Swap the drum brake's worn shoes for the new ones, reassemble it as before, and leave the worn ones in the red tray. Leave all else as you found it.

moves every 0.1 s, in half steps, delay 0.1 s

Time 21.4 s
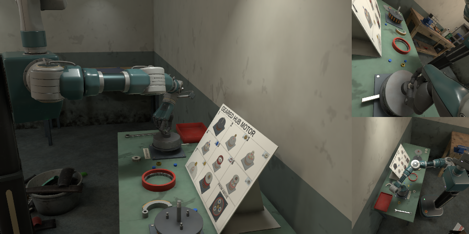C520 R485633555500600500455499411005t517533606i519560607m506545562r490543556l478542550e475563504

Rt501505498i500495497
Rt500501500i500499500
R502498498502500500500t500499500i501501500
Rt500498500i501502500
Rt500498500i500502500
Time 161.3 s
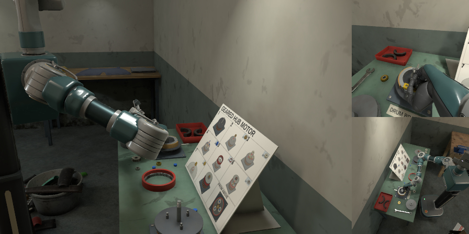C520 R476639553489581558598498520000t519541605i520550606m507544567r490540560l479540554e478591440

R498506500m500500497l500501498
R498498500m500500497r500501498
Rm500501498r499501499l500501499
Rt502521485r499501499l500501499
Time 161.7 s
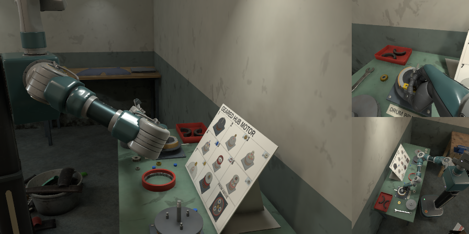C520 R476639553489582556598500520000t519541606i520550607m507544563r490541557l479541552e478591441

Rr500501499
Rt502521484i504481485r500501499
Rr500501499
hold
R496500500
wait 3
Rt501518487i503485488m500500501r500500501l500500501
Rt500507494i501496495m500499505r500499504l501498503
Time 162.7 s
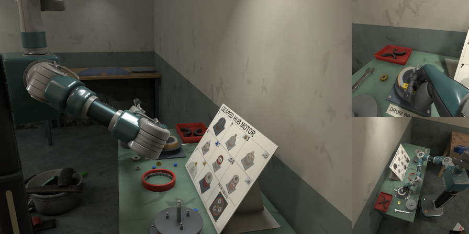C520 R476639553489582556598500520000t519541606i520550607m507545563r490543556l478541551e478591440

Rt499495500i499507500m500499507r500498508l501498505
Rt498492501i498510501r500499505l501498507
hold
Rm500500502r500500502l500500503
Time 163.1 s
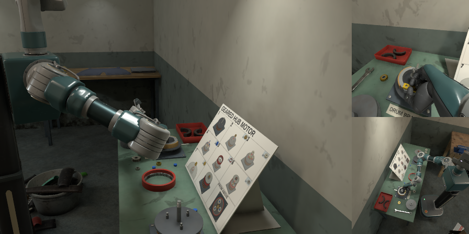C520 R476639553489582556598500520001t518536606i518559607m507544570r490541563l479539558e478591440

Rt500497501m499500502
Ri500503501m499500502r500500502l500500501
R499500494490500497500t500497500i499505501m500500502r500500502e507486507
R501500486478500496500t500499500i500504501m500500502
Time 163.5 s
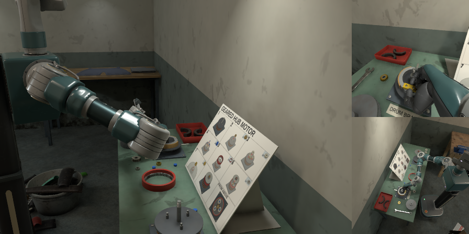C520 R476639552489583554598500520005t518532607i518561607m506544572r490541565l479539559e478590441

R503500488478500496500t500497500i499506501r500499501
R501500494i500503500m500500501
Ri500501500
hold
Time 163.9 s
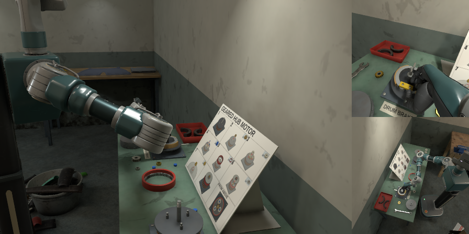C520 R477639550491588546598500520010t518530607i518566608m506544574r490540566l479539560e480588443

R496506502i500499500
R498514502t500501500i500498500
R498514502t500505500i500495500
Ri500495500
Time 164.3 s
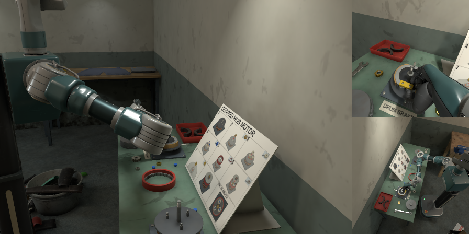C520 R477641550491588546598500520008t518531607i518563608m506544574r490540566l479539560e479589443

Ri501495500
Rt500498499i500499499
Rt500500498i501497498m500500499r500500498l500501499
Rm500500497r500500497l501500497
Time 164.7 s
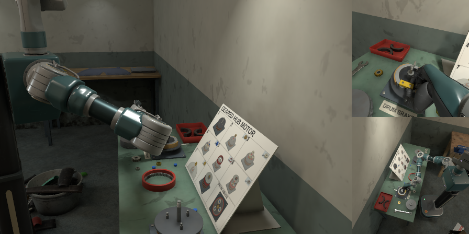C520 R477641550491588546598500520006t518532606i518561608m506544574r490540566l478539559e479589443

Rt500501499i500496498r500500497l501500497
R496494502t500501500i500497499m500500497r500500497l501500497
R496492502m500500497r500501498
R496490502l500501499
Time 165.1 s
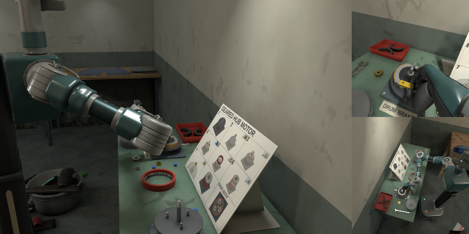C520 R477641550491588546598500520005t518533606i518560608m506544570r490540562l479539556e479589443

Rt500501500i500497499r500501499
Rt500501500
Rt500501500i501497499
Rt500501500
hold
Ri500498499m500500501
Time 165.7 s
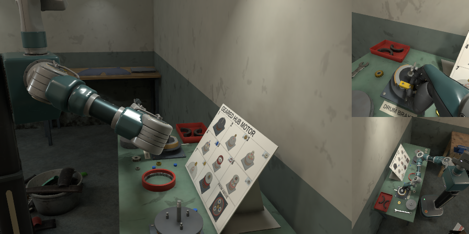C520 R477640550491588546598500520003t518534606i519560608m506544569r490541561l479540555e479588443

Rt500498500i499502499m500500503r500500502l500500502
Rt500495502i499505500m500500505
Rt500496501m500500502
Rt500497500i500503500m500500502r500500502l500500502
Rt500500499i500502500m500500502
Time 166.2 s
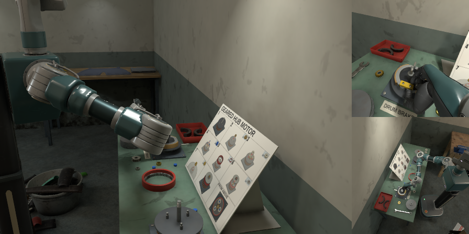C520 R476640550491588546598500520010t518529607i518564608m506544573r490541564l478540558e479588443

R500494500t499497500i499505500r500500502
R500488500t500499500i500504500l500499501
R498484502t499495500i499505500r500499501
R494480501498500500500t500498500i500501500
R489472507492500499500t499496500i499503500
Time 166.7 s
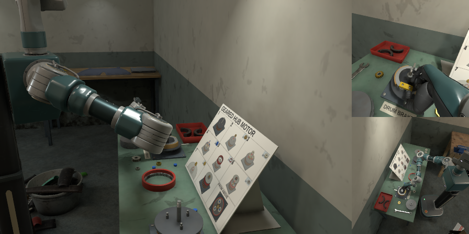C520 R477638550491588546598500520016t517526606i517569608m506544574r490540565l478539559e480587443

R485462513486500497500t500498500i500501500e516474540
R480450520478500494500t500496500i500503500
R474444524473500493500t500499500i500501500
R474450520476500496500t500497500i500502500
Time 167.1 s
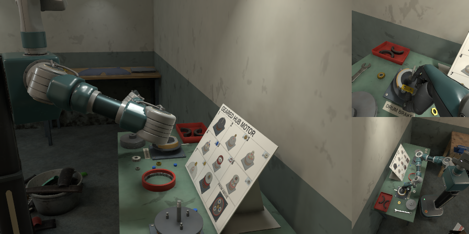C520 R474629552493594535598500520020t517522606i517572608m506544574r490540566l478539559e484581456

R481462514482500496500
R489478507488500497500
hold
hold
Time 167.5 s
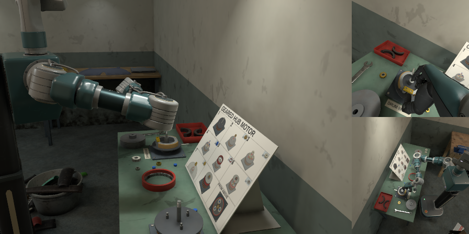C520 R471622554496597523598500520023t517520606i517573608m506544574r490540566l478539559e485578463

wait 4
R498498502
hold
hold
R498500502
Rt500499502i499502503m500500502
Rt501494510i500510512m499502515
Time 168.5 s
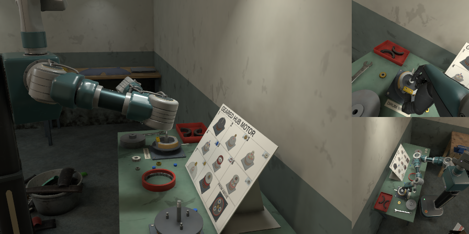C520 R471622555496597523598500520023t517520607i517573608m506544574r490540566l478539559e485578463

Rt501482516i503522516m498514536
Rt499473513i504527511m499545545
Rt499476506i506519504m501557532
Rt499487501i505508500m502545512
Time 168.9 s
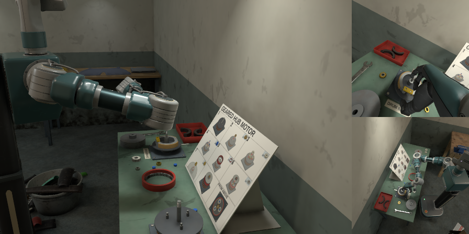C520 R471622555496597523598500520075t517497623i519601625m504572621r490540566l478539559e485578463

Rt498494500i503502500m501522501
hold
hold
Rt500499500
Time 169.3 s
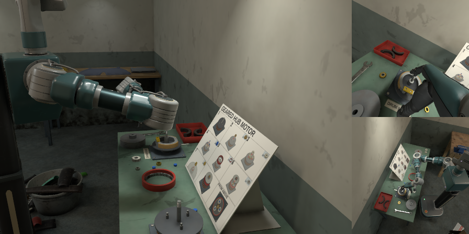C520 R471622555496597523598500520096t515488623i523604625m506606625r490540566l478539559e485578463

hold
hold
hold
hold
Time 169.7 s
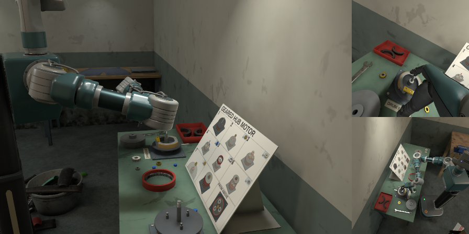C520 R471622555496597523598500520096t515488623i523604625m506606625r490540566l478539559e485578463

R489502507498488500500t500502501i501500500m500498500
R481506514496476500500t500505502i500497501m500497500
R476508516496470498500t500507502i500499500m500499500e502490500
R474510518494466497500t500508502i500499500m500499500r500501498l501500498e502490502
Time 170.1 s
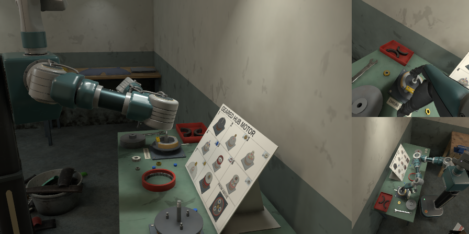C520 R468623557493598520594500534095t515492624i523601626m506604625r490540566l478539559e485577463

R474510518494464497500t500503500i500498500m500495500r500500501l501500500e502492500
R474510520494466497500t500503499i500500499e502494504
R474510520494466497500m500495500e501494506
R474510520496466496500t500503500i501501498m500495500e502494504
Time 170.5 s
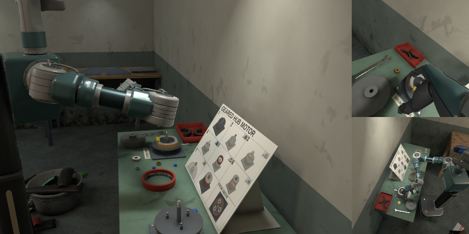C520 R463626561490599514582500558084t515497624i523595627m506599625r491540566l479539559e485576465

R474510518496466496500t500503500i501498498m500495500
R472510517496464496500t500504500i500505498m500499500r500500499
R472508519496464496500t500508500i500505500m500498500r500500498l500500498
R474510520496466496500t499504500i500496500m500495500r499500500l500500501
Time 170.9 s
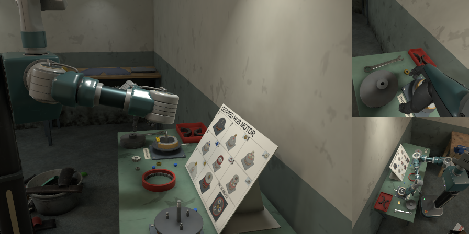C520 R457628564491599508564499577080t515503624i524600626m506595625r491540566l479539559e485574467

R474510518496466496500t500503500i500489500l500500501
R474510518496466496500t500504500m501495500r500500501
R472508519497466494500i500493499m501495500
R472510519499466494500t500504500i500497500m500495500e500486520
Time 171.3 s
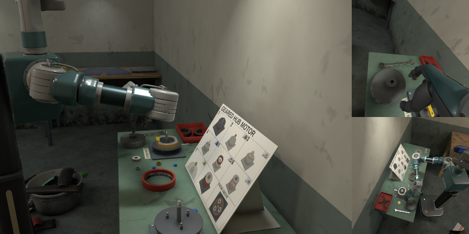C520 R452630568493600503542500591065t515508624i524588626m507588625r490540566l479539560e485573471

R472510517498464496500t500504500i500496500m500495500e500486516
R474510518499464494500t500502500i500499500m500499500e498492518
R474510518499466494500t500505500i500497500m500498500r500500498l500500498e498492520
R472510517499468494500i500496500m500495500r500501500l501500500e498490522
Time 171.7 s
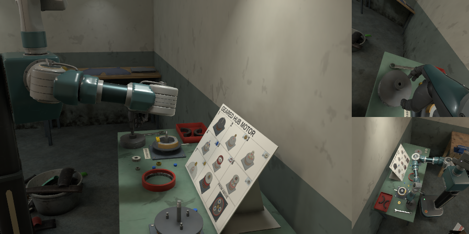C520 R447633572497600501516500599058t515511624i523584625m506584625r490540566l479539559e485571475

R474508516499470494500t500504500i500495500l500500501
R479506514500474496500t500503500i500495500m500495500r500500501l500500501
R487504507500484498500t500501500i500499500m500499500
R496502502t500505500i500498500m500498500r500500498l500500498
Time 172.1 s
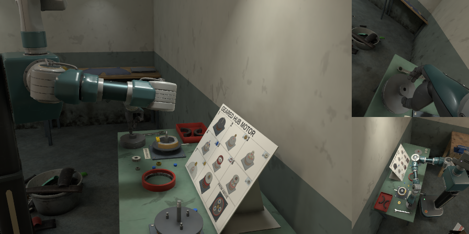C520 R443634575500600500498500600048t515516624i523579626m506578625r490540566l479539560e484569479

Rt500501500r499500500l500500499
Rt500504500i500497500m500497500r500500498l500500499
R496502502t500498500i500499500m500499500r500500501l500500501
R498512502m500501500
R500524502m500501500
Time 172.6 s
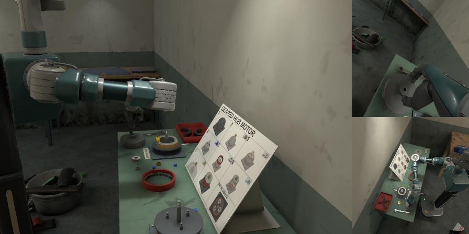C520 R443635575500600500497500600044t515518624i523577626m506576625r490540565l478539559e484570479

R498528500
R498526500
R498524500
R496522500
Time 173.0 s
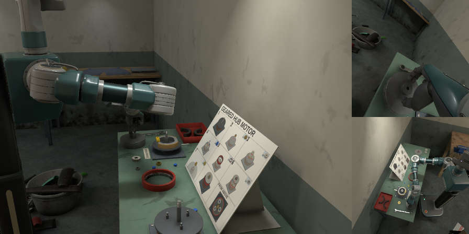C520 R444641575500600500498500600046t515516624i523577626m506577625r490540566l478539559e483574479

R496514500
hold
hold
Rt500503500i500497500m500497500
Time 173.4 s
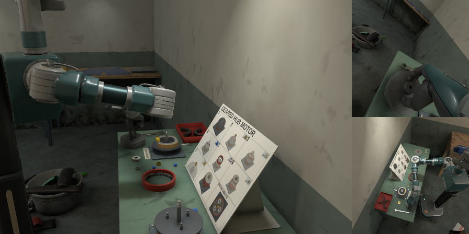C520 R444643575500600500497500600046t515516624i523577625m506577625r490540566l478539559e483575479

Rt500509500i500491500m500492500
Rt500512500i500488500m500488500
Rt500502500i500498500m500499500
R498502500t501512497i499496498m500494497r500500498l501500499
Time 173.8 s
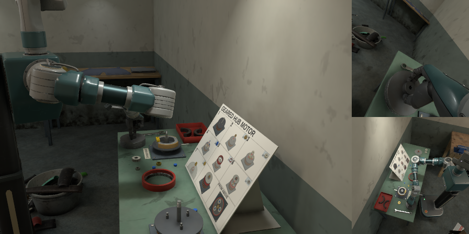C520 R444643575500600500497500600031t515524625i524569626m506570626r490540566l478539559e483575479

Rt503527490i499489496m499488494r500500497l501500497
Rt504537484i498483494m499482492r500500497
Rt503534486r500500497l501500497
Rt503536485i497480494m500479493r500500497
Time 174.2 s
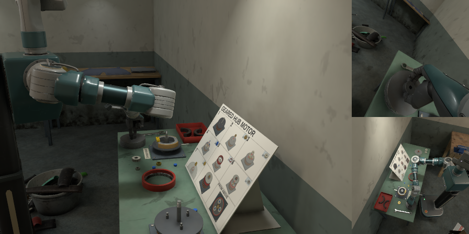C520 R444643575500600500497500600027t516527623i524568624m506570624r490540563l479539556e483575479

Rr500500497l500500498
Rt504536484i498480494r500500497l500500498
R498498500
R498480500t503535485i498482494m499481492r500501497l500501498
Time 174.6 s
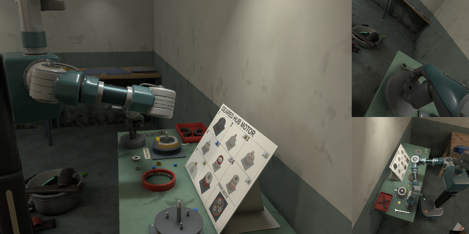C520 R444643575500600500498500600027t516527624i524567625m506569625r490540559l479539554e483575479

R496460502t503534486i497483495m499482493
R496438504t503532487i497484495l500501498e508456503
R498424502t502531488i497485495m500483493r499501499l500501499
R502422498500498500500t502529489m500484494l500501499
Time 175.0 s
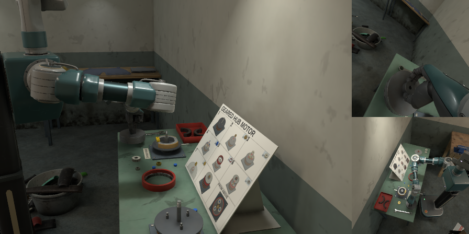C520 R444632575500600500498500600027t516527624i524568625m506569625r490541557l478541552e484568479

R506426497500492500500i498486495r500501499l500501499
R519432490500484500500t502528490i498486496m500485494r500502499
R532438483500476500500e509448467
R553452475500464500500
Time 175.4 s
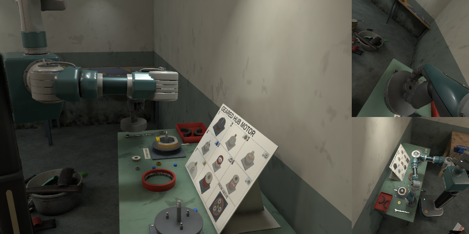C520 R448618572500600500486500599027t515527624i524568625m506570625r490543556l478542551e486557474

R567464468500452500500
R578470463500444500500
R582474462498440500500e501550466
R584476458498436500500t502529489m500484494
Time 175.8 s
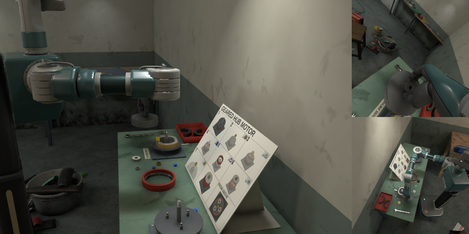C520 R465611565500600500449500586027t515526624i524568625m506569625r490543556l478542551e487560464

R587478454498432500500
R580480458500436500500
R566500466500446500500
R547524476500462500500
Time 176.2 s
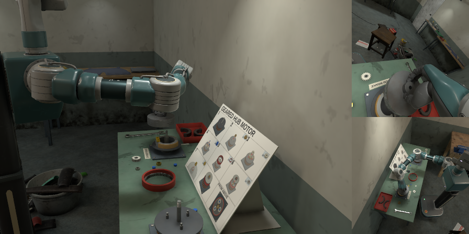C520 R483609556500600501417500555027t515527624i524568625m506570625r490543556l478542551e487564466

R521548488498480500500
R502556496
R496550500e497518508
R496534500
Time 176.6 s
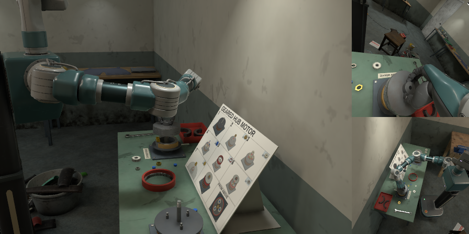C520 R486620554500600500412500548027t515527624i524568625m506570626r490543556l478542551e486569468

R496514500
hold
hold
hold
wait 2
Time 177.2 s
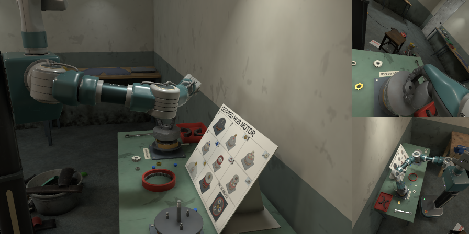C520 R486623554500600500412500548027t515527624i524568625m506570626r490543556l478542551e486570468

R496494500
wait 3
R496502498502500498500
R496508498504500498500
R496514498504500500500
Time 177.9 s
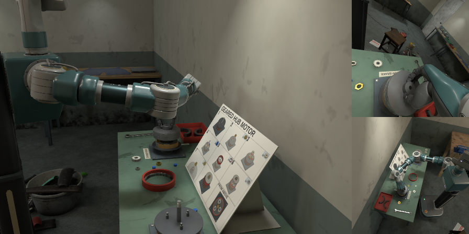C520 R486624554500600501412500548027t515527624i524568625m506570626r490543556l478542551e486571467

R496516500
R498520500
R496522500
R496522500
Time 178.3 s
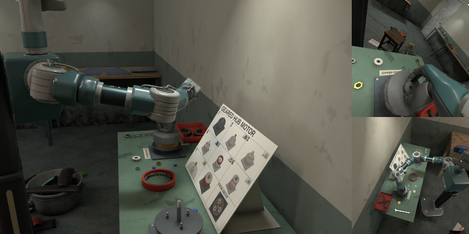C520 R486628554500600502412499548027t514527624i524568625m506570626r490543556l478542551e485574467

R496518500
R496510500
Rt504529489m499483493
hold
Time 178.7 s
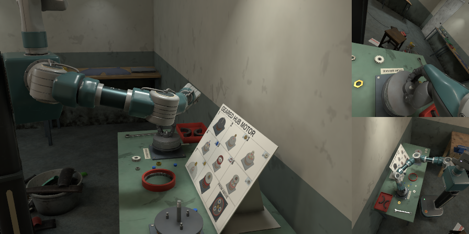C520 R486632554500600502412499548027t514527624i524567625m506570625r490543556l478542551e485575467

hold
Rt504528490m500484494
Rt504527491m501485494
R498498500t502514496i499493498m501492497
R498494500t499500500i500499500m499500500
R498492500t500499500i500501500m499501500
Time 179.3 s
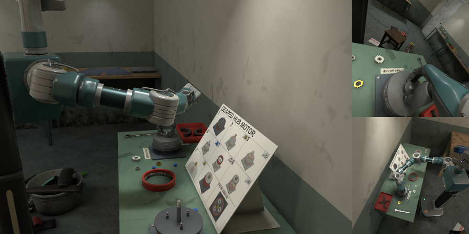C520 R486632554500600502412499548029t515525624i524568625m506570625r490543556l478542551e485575467

R498488500t500499500i500502500m499501500
R498488500
R496490500t500499500i500501500m500501500
R496492500t500493500i500506500m501506500r500499502l500499501
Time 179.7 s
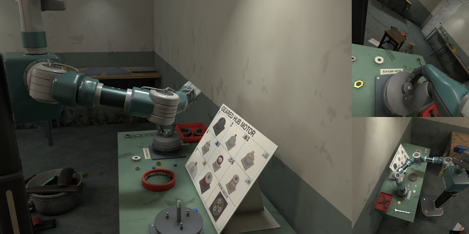C520 R486630554500600502412499548032t515524624i524570625m505572626r490543556l478542551e485574467

R498490500t500494500m501507499r500497504l501498505
R496490500t500495500i500505500r500498506
R494490499t500496500i500503500r500499503l500499503
R491486493t500495500i500504500m501503500r500500502l500500502
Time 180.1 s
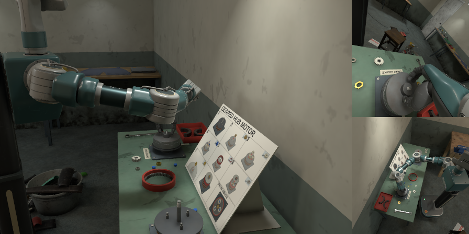C520 R486628553500600502412499548046t515517624i524577625m506579625r490541561l478539555e485574466

R485482485m501502500r500500502e504488482
R482480476498500500500t500496500i500504500m500503500l501500502e504484476
R481480472r500500502
R482486478r500500502l500500502
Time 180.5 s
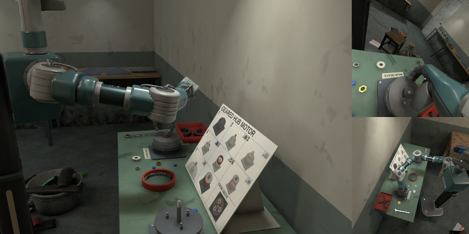C520 R483624549500600502412499548054t514512624i524581625m506582625r490541563l479539557e486571461

Rr500500502l500500502
Rr500500502
hold
hold
